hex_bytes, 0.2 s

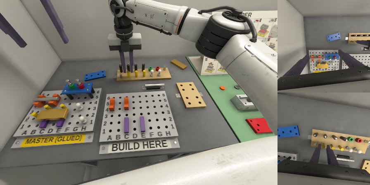R -54 336 421, 0 100 0, 100 0 7, 25. L -333 165 365, 0 100 0, 98 0 21, 128. Base. Head -12 51. Camera 1252, 0 78 63, 100 0 0

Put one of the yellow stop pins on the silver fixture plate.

7FE7FF8A1800800800CEE800800800800800800000800800800800800
